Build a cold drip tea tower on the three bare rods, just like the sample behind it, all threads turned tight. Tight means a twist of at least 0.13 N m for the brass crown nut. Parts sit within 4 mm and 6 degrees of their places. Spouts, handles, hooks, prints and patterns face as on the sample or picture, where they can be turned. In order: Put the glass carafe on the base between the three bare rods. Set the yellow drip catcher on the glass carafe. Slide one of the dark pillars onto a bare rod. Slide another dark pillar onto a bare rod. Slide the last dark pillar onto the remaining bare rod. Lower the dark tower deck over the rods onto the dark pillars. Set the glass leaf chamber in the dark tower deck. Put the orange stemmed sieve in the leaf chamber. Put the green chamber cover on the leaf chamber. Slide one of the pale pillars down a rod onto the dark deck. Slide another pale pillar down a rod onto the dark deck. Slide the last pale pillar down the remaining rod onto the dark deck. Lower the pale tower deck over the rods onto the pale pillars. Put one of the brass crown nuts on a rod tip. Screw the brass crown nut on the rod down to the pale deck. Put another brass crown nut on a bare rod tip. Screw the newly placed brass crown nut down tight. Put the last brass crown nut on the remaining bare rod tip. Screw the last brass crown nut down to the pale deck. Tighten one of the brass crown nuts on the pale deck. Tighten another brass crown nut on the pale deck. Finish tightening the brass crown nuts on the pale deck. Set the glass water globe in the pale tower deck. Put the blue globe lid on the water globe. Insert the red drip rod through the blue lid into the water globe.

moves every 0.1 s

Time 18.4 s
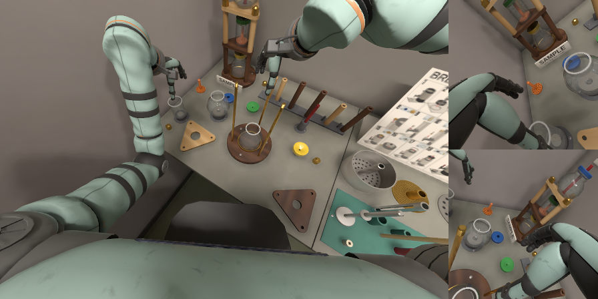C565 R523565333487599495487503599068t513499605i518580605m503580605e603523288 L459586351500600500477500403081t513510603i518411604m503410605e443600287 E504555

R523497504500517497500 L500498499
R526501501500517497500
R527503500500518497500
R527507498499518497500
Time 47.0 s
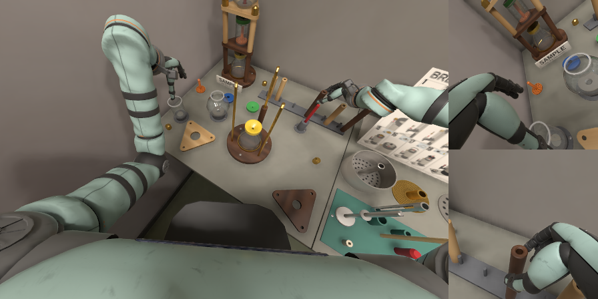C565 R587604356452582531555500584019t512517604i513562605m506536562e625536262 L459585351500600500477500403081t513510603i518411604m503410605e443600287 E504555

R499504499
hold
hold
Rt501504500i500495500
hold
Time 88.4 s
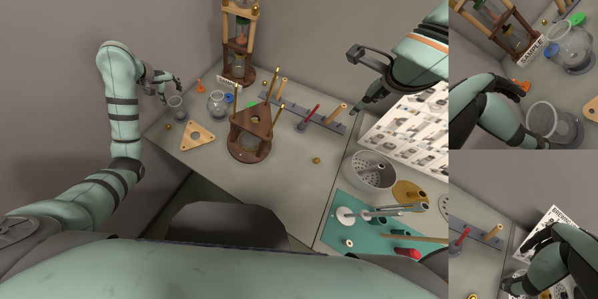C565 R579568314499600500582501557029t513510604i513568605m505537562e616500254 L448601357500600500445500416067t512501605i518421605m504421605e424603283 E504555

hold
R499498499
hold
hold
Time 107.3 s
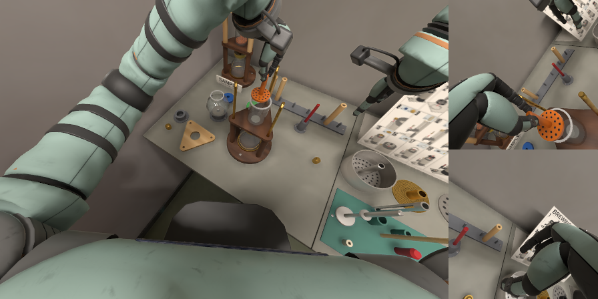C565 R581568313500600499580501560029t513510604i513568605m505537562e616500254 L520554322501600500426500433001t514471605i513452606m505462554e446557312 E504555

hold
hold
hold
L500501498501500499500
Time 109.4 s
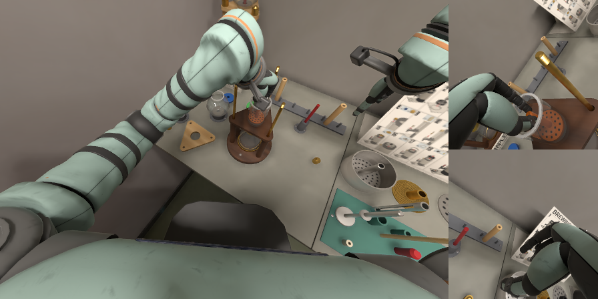C565 R581568313500600499580501560029t513510604i513568605m505537562e616500254 L521575322503600502425503433002t513472605i513452606m505462554e445578305 E504555

L499493499t500502500i500499500
L499491499t500503500i500498499
L498489499t500503500
L498486499i499497500
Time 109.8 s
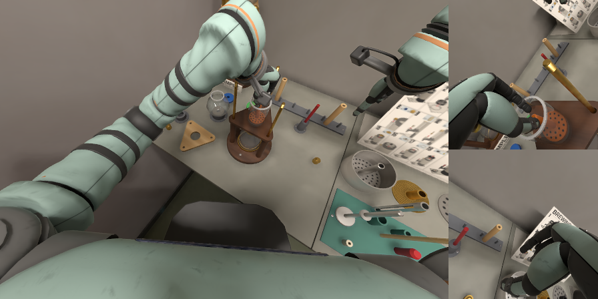C565 R581568313500600499580501560029t513510604i513568605m505537562e616500254 L521572322503600502425503433006t513475605i513450606m505462555e445575306 E504555

L499485499t500499500i499497500m500501503
L499490499i500498500m500501504
Li500500499m500500503
Lm500501503
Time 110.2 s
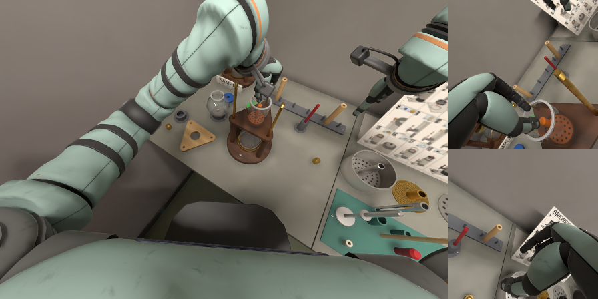C565 R581568313500600499580501560029t513510604i513568605m505537562e616500254 L521568322503600502426503433006t513474605i513448605m505463558e445572308 E504555

Lt499499500m500501503
Lm500501503
Lm500500502
hold
L498499499m500499501
Lm500499501
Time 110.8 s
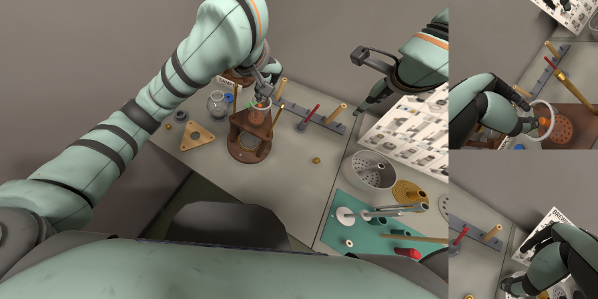C565 R581568313500600499580501560029t513510604i513568605m505537562e616500254 L521568322503600502425503433005t513473605i513448605m505464561e445572308 E504555

hold
hold
L498489500500500499500t500505499i500495500
L496479502t500511499i500489500e502487505
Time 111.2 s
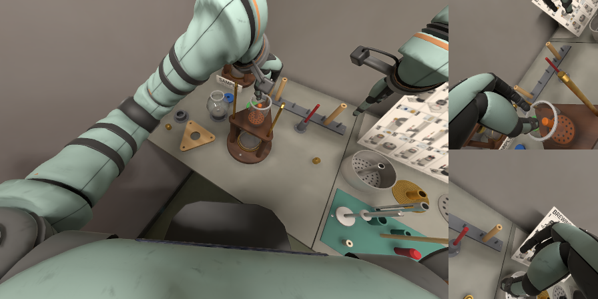C565 R581568313500600499580501560029t513510604i513568605m505537562e616500254 L521567323503600502425503433006t513474605i513447605m505463562e445571308 E504555

L494468507501501500500t500516500i500484500e501479508
L492463511501502499500t500519500i500482500e499474509
L491472515501502499500t500519500i500482500e498484505
L491488520501503499500t500514500i500487500e501500500
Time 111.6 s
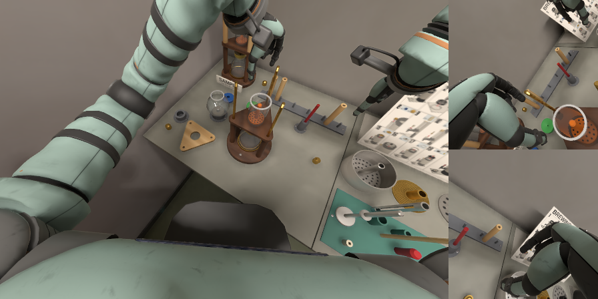C565 R581568313500600499580501560029t513510604i513568605m505537562e616500254 L518553329504600503424505436039t512496605i513425605m505463562e445561311 E504555

L495510525501504500500e505518494
L501528528500504501500i500497500e508527490
L507536529500504501500e505522491
L511539529500504501500e504516493
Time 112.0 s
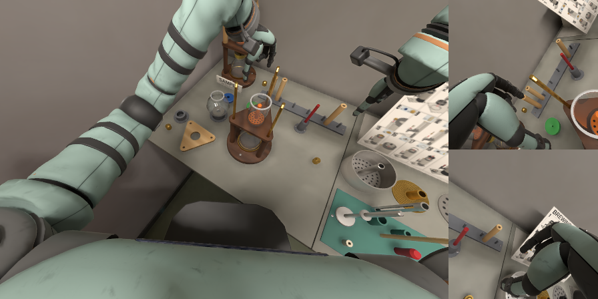C565 R581568313500600499580501560029t513510604i513568605m505537562e617500253 L519566342503600501419503441047t512501605i513420605m505463562e447570308 E504555

L513540529500504502500e504508497
L515540529500504502500e504499500
L515539530500504501500e506494501
L514538531500505501500e510490502
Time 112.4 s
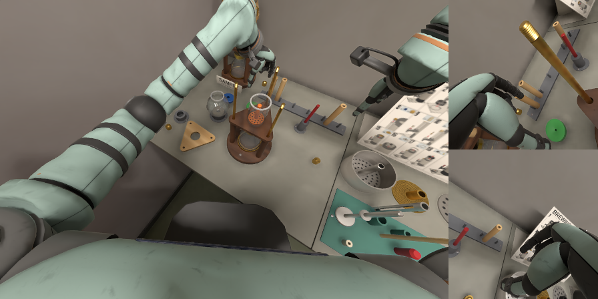C565 R581568313500600499580500560029t513510604i513568605m505537562e616500254 L526584356500600499415499447047t513501605i513420605m505463562e449570308 E504555

L510539531500506501500e515493501
L506540529501506500500e518498498
L501544520501505499500e514506494
L498547510501503499500
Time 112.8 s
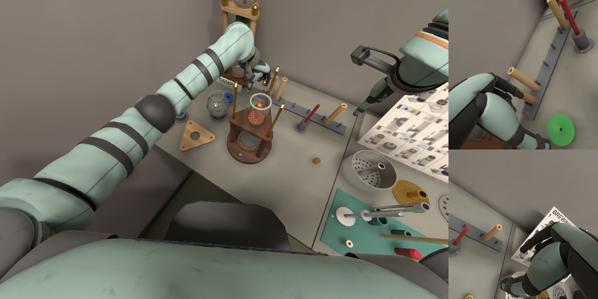C565 R581568313500600499580501560029t513510604i513568605m505537562e616500253 L528604367499600499411499454047t512501605i513420605m505463562e455569307 E504555

L497545504
L497539501
L499528499501500499500
L499517498
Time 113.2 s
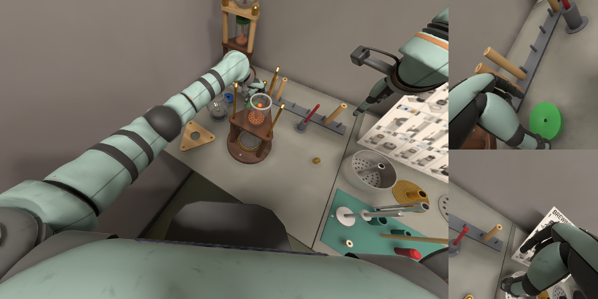C565 R581568313500600499580500560029t513510604i513568605m505537562e616500253 L528620368500600499411500454047t512501605i513420605m505463562e458574304 E504555

L499507498
hold
hold
L499498499
hold
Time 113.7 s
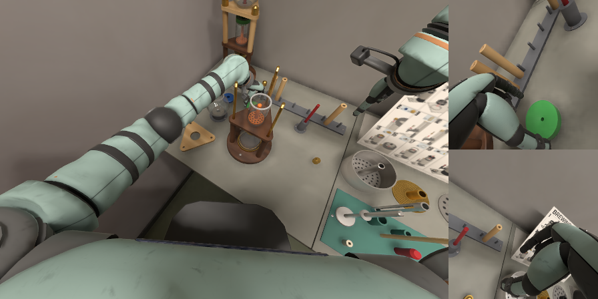C565 R581568313500600499580501560029t513510604i513568605m505537562e616500253 L528621368500600500411500454047t512501605i513420605m505463562e459575304 E504555

hold
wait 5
L498503498
L498509497501501500500
L499512497
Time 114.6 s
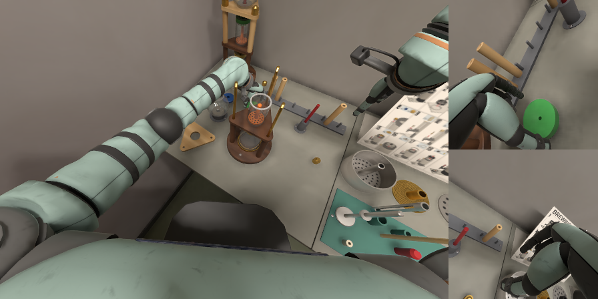C565 R581568313500600499580501560029t513510604i513568605m505537562e616500253 L528623368500600500411500455047t512501605i513420605m505463562e459576303 E504555

L499512498
L499509499
L499506499
hold
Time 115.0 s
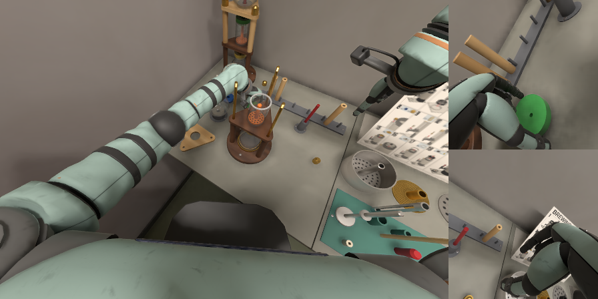C565 R581568313500600499580501560029t513510604i513568606m505537562e616500253 L528628368500600500411500455047t512501605i513420605m505463562e460576302 E504555

hold
hold
L498498498t500496500i500505500
hold
L499498498t500496500
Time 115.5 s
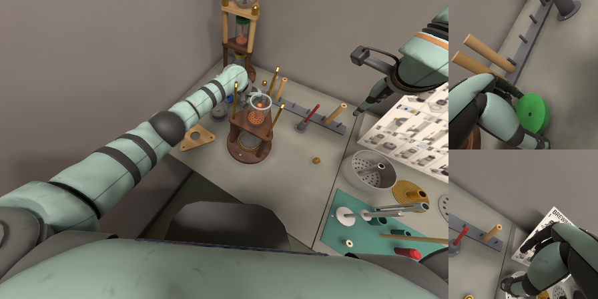C565 R581568313500600499580501560029t513510604i513568605m505537562e616500253 L528629367500600501411500455043t513499605i513423605m505463562e460577302 E504555

Lt500497500i500505500
Lt500497500i500505500
Lt500497500i500505500
Lt500497500i500505500
Lt500499500i500502500
Lt500493500i500508500m500500499
